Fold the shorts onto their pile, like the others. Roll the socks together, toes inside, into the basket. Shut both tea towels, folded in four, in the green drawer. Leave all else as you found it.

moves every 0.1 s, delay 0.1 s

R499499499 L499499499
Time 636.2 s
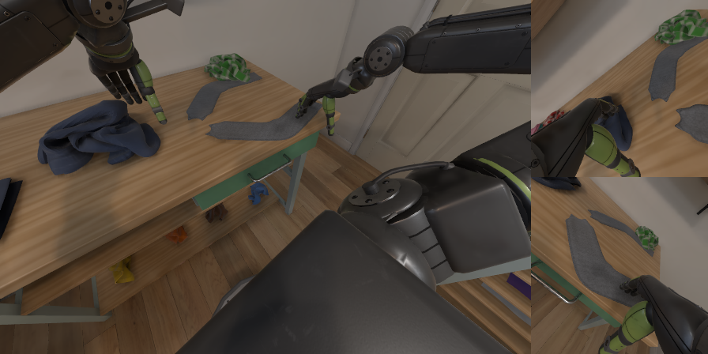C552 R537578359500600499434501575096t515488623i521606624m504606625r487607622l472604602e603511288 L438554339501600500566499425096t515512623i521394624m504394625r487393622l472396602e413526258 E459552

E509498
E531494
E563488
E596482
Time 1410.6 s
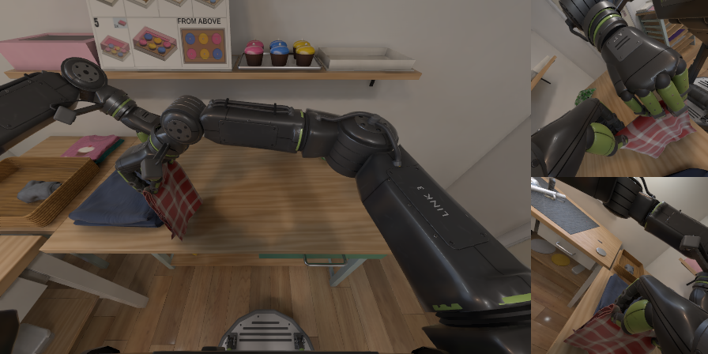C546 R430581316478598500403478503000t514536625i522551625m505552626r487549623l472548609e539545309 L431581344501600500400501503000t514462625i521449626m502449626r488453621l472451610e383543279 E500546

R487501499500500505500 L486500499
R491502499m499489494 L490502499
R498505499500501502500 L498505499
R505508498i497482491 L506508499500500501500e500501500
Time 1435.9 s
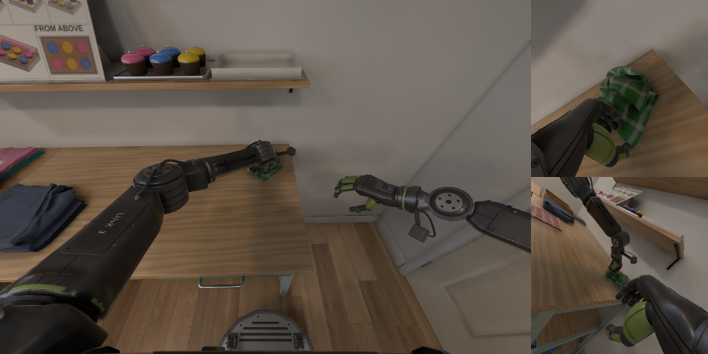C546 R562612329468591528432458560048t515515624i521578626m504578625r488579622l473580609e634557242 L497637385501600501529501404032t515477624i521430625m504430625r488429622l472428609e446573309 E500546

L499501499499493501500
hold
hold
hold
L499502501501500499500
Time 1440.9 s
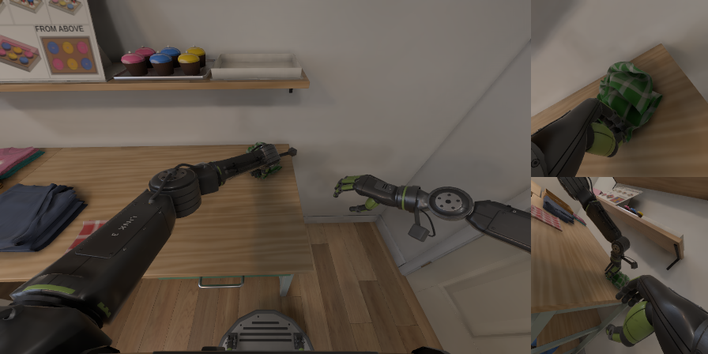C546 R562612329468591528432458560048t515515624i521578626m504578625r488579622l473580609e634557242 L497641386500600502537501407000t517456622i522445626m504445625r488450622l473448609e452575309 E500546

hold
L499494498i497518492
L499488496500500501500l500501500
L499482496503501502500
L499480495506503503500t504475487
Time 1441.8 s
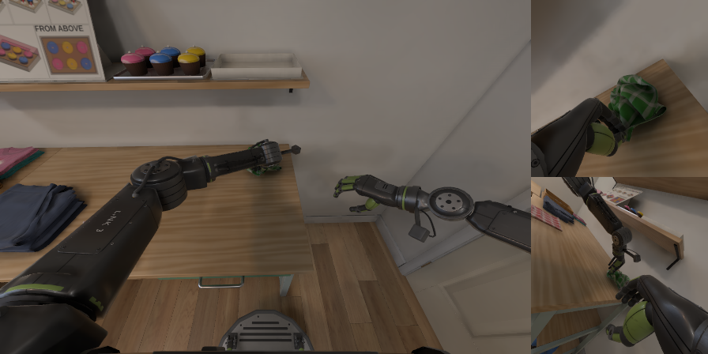C546 R562612329468591528432458560048t515515624i521578626m504578625r488579622l473580609e634557242 L497629384496599513531514406000t516455622i519444626m504446624r488450622l473449609e445571310 E500546

L499477493507504502500m500508496e489488502
L500476493507503502500e490487501
L499476493506503502500i492517492l500501500e491488501
L499476492506503502500t501475487i491516493m501507497r500501500
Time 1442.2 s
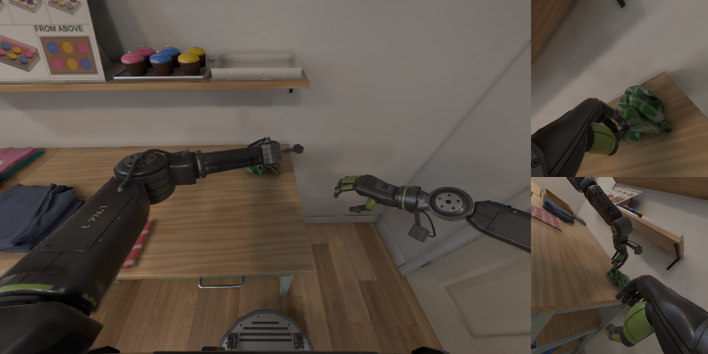C546 R562612329468591528432458560048t515515624i521578626m504578625r488579622l473580609e634557242 L497618382493597525525525407000t516454621i525445626m503448624r488451622l473449610e439565311 E500546

L499477493507503502500i495519492
L500478493506504501500i500521491
L498486495
L499494498501501500500m501508496l500501500
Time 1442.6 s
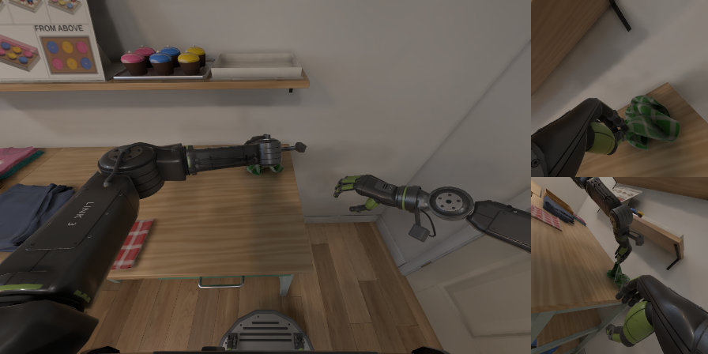C546 R562612329468591528432458560048t515515624i521578626m504578625r488579622l473580609e634557242 L497610380493594532520533408000t517454622i525445626m504447625r488452622l473450609e435562311 E500546

Lt502475486
hold
hold
hold
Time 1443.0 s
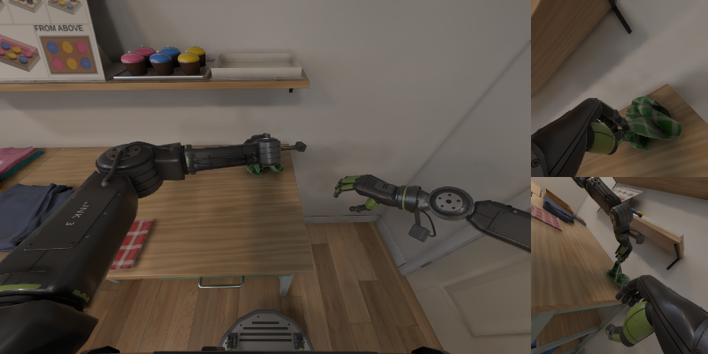C546 R562612329468591528432458560048t515515624i521578626m504578625r488579622l473580609e634557242 L497609380493594533520533408000t517454622i527445626m505448624r488452622l473451609e435561311 E500546

hold
L498489496502500500500
L497479494503500501500
L496474493504501501500e494487500
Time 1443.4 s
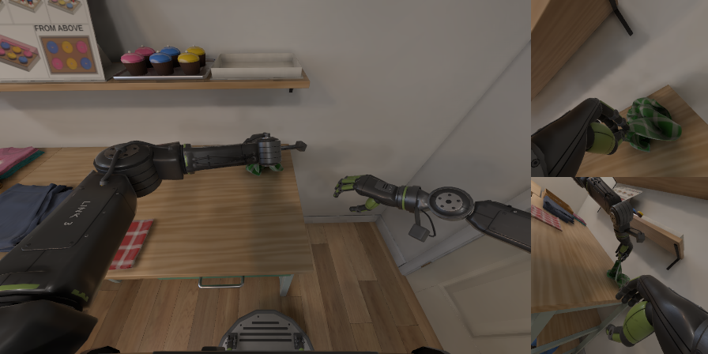C546 R562612329468591528432458560048t515515624i521578626m504578625r488579622l473580609e634557242 L497606379493594534520535409000t517454622i527445626m505448624r488452622l473451609e434561311 E500546

L497474493504501501500e495484500
L497475493504501501500
L497475494503501500500
L497475494503501500500
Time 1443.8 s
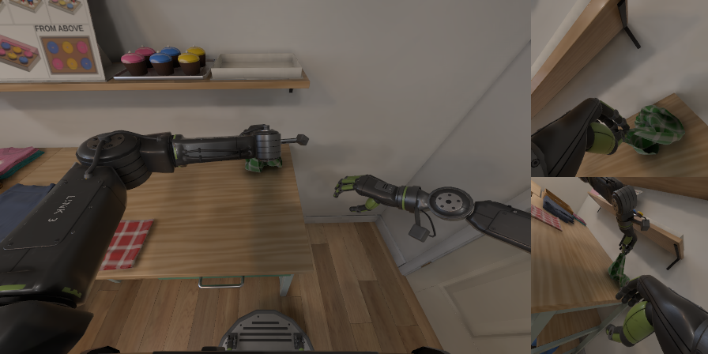C546 R562612329468591528432458560048t515515624i521578626m504578625r488579622l473580609e634557242 L496596377492591540518541410000t517454622i527445626m505448624r488452622l473451609e432555311 E500546

L497475493504501501500
L497474491504501501500
L496473490503501501500e494486498
L495474490503501500500e492484497
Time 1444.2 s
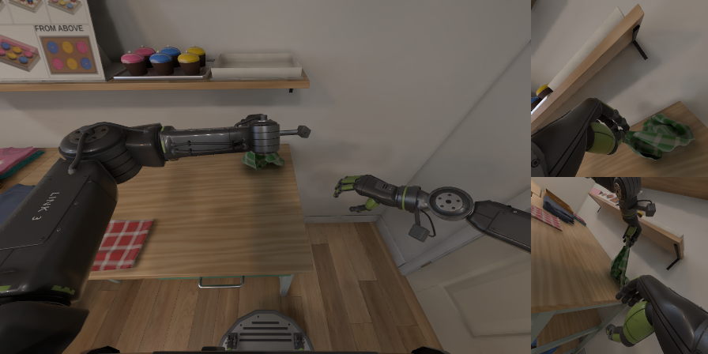C546 R562612329468591528432458560048t515515624i521578626m504578625r488579622l473580609e634557242 L495585374492589545516545412000t517454622i527445626m505448624r488452622l473451609e429551310 E500546

L495474490504501500500
L495473490504501501500
L496473491503501501500
L496473490503501500500
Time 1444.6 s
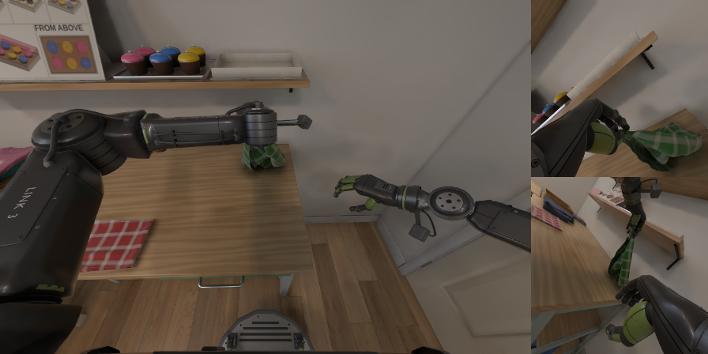C546 R562612329468591528432458560048t515515624i521578626m504578625r488579622l473580609e634557242 L494573371491586549514550415000t517454622i527445626m505448624r488452622l473451609e426544309 E500546

L496474490503502500500
L494472489504501501500
L494472487504501501500e494483495
L495470486503501500500
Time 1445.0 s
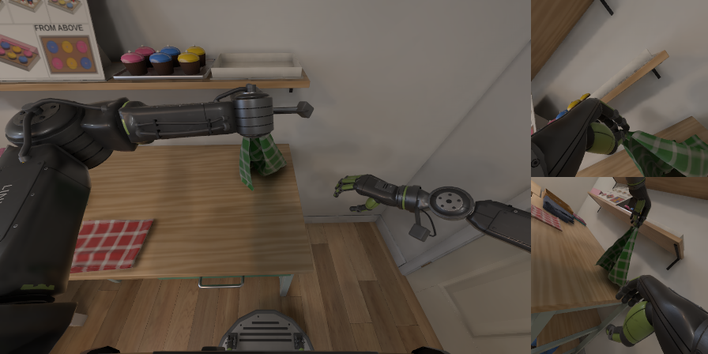C546 R562612329468591528432458560048t515515624i521578626m504578625r488579622l473580609e634557242 L492562367492584554512555417000t517454622i527445626m505448624r488452622l473451609e423539307 E500546

L494470486503501500500
L494471486503501501500
L495471486504501501500
L495471486504501500500
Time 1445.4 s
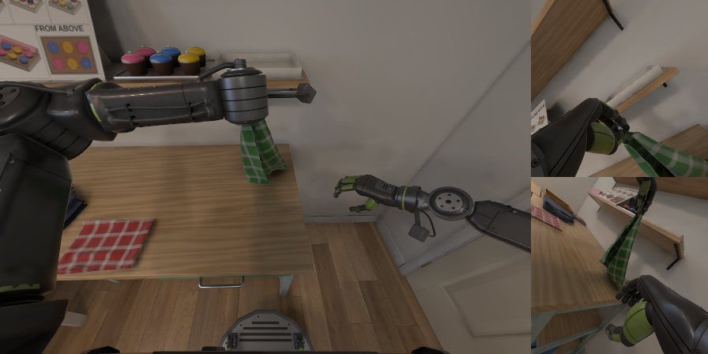C546 R562612329468591528432458560048t515515624i521578626m504578625r488579622l473580609e634557242 L490550361492581558510559420000t517454622i527445626m505448624r488452622l473451609e420533305 E500546

L494471486503501500500e494485493
L494474487503501500500e495485493
L495476488503501500500
L495478488502500501500
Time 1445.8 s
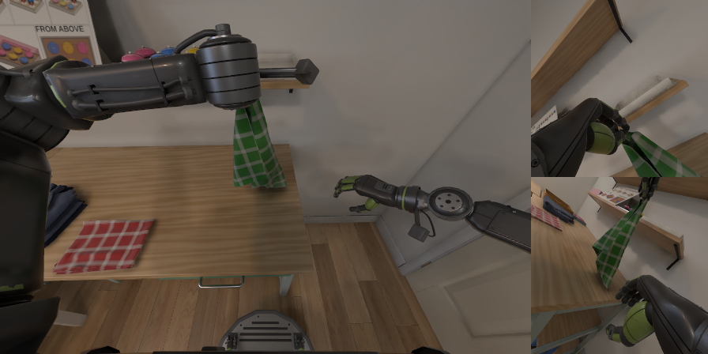C546 R562612329468591528432458560048t515515624i521578626m504578625r488579622l473580609e634558242 L489539356493578562509563422000t517454622i527445626m505448624r488452622l473451609e418527302 E500546

L495478488502500501500
L496478488502500500500
L495477488503500500500
L495478487
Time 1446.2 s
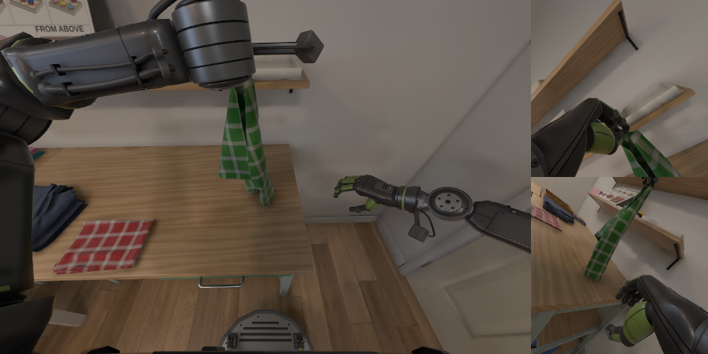C546 R562612329468591528432458560048t515515624i521578626m504578625r488579622l473580609e634558242 L487529352493576565509565425000t517454622i527445626m505448624r488452622l473451609e417523300 E500546

L495479488502500500500e499488493
L495480489502500500500e499489493
L495483489502500500500e499491494
L495485489
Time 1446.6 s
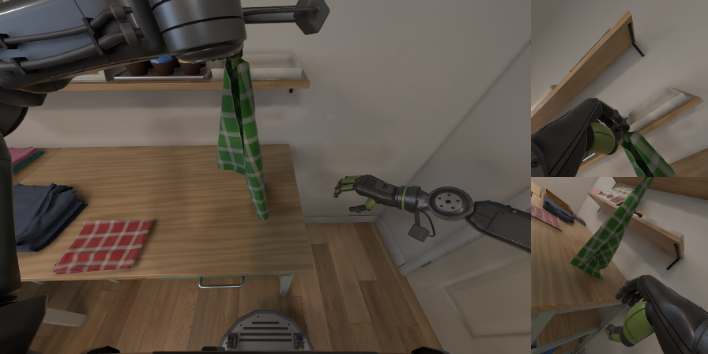C546 R562612329468591528432458560048t515515624i521578626m504578625r488579622l473580609e634557242 L485520347492574567508567426000t517454622i527445626m505448624r488452622l473451609e416518297 E500546

L495486490501500500500
L497491494
L498496497
hold
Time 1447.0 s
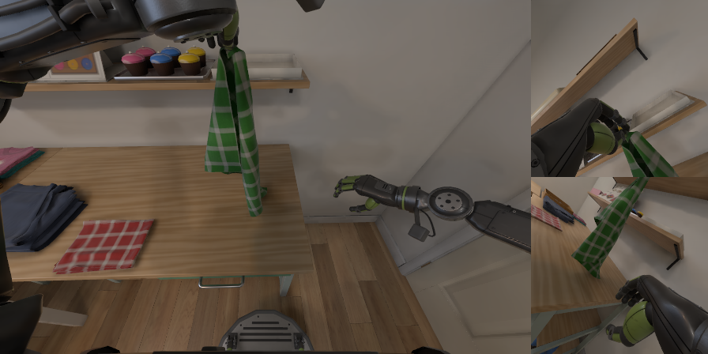C546 R562612329468591528432458560048t515515624i521578626m504578625r488579622l473580609e634558242 L484516345492573568508568427000t517454622i527445626m505448624r488452622l473451609e415516295 E500546

hold
hold
hold
hold
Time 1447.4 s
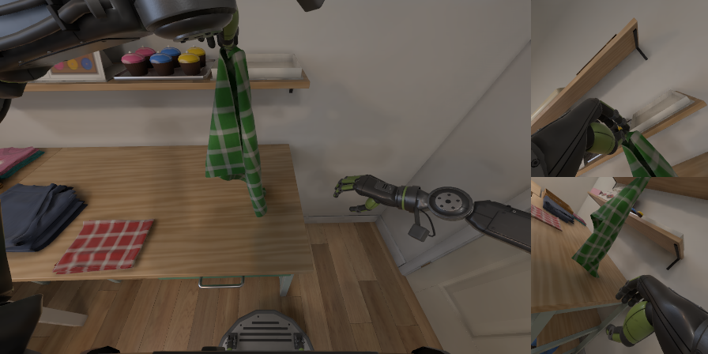C546 R562612329468591528432458560048t515515624i521578626m504578625r488579622l473580609e634558242 L484516345492573568508568427000t517454622i527445626m505448624r488452622l473451609e415516295 E500546

hold
hold
hold
hold
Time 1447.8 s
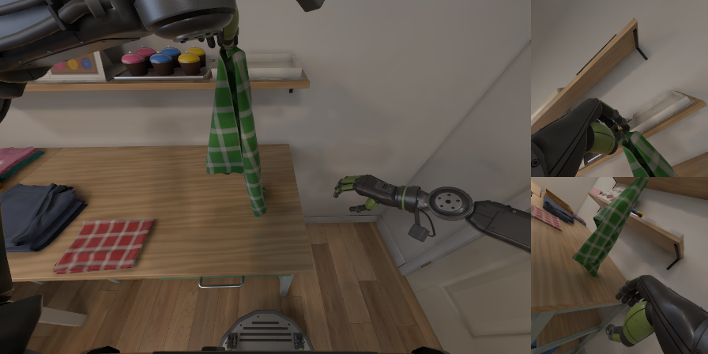C546 R562612329468591528432458560048t515515624i521578626m504578625r488579622l473580609e634558242 L484516345492573568508568427000t517454622i527445626m505448624r488452622l473451609e415516295 E500546

hold
hold
hold
hold
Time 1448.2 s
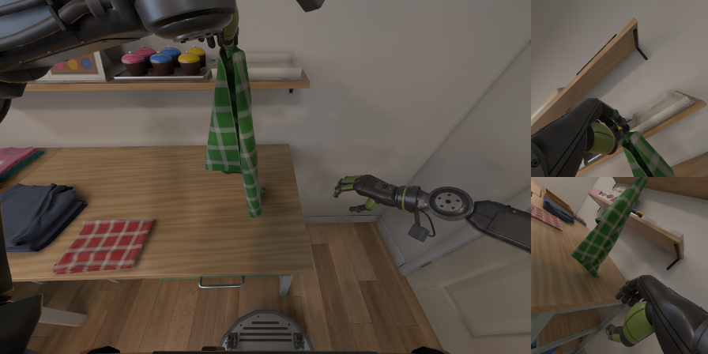C546 R562612329468591528432458560048t515515624i521578626m504578625r488579622l473580609e634558242 L484516345492573568508568427000t517454622i527445626m505448624r488452622l473451609e415516295 E500546

hold
hold
hold
hold
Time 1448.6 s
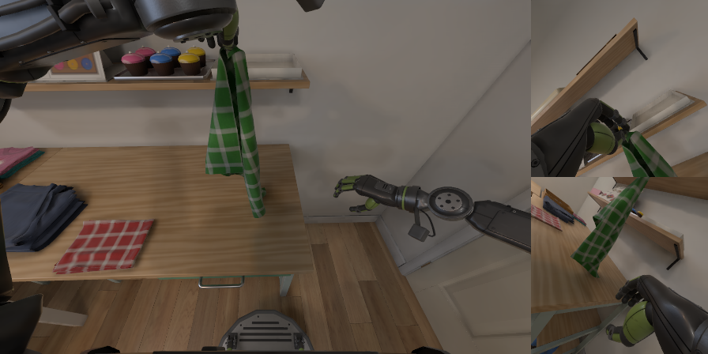C546 R562612329468591528432458560048t515515624i521578626m504578625r488579622l473580609e634558242 L484516345492573568508568427000t517454622i527445626m505448624r488452622l473451609e415516295 E500546

hold
hold
hold
hold
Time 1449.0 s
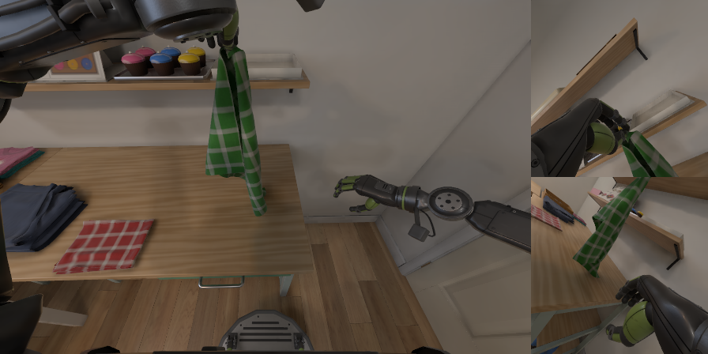C546 R562612329468591528432458560048t515515624i521578626m504578625r488579622l473580609e634558242 L484516345492573568508568427000t517454622i527445626m505448624r488452622l473451609e415516295 E500546

hold
hold
hold
hold
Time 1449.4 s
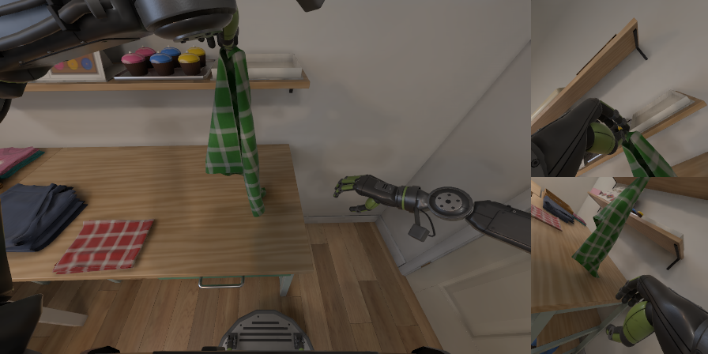C546 R562612329468591528432458560048t515515624i521578626m504578625r488579622l473580609e634558242 L484516345492573568508568427000t517454622i527445626m505448624r488452622l473451609e415516295 E500546

hold
hold
hold
hold
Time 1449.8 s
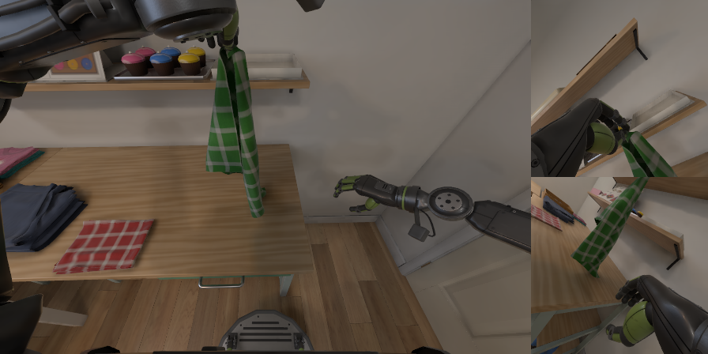C546 R562612329468591528432458560048t515515624i521578626m504578625r488579622l473580609e634558242 L484516345492573568508568427000t517454622i527445626m505448624r488452622l473451609e415516295 E500546

hold
hold
hold
hold
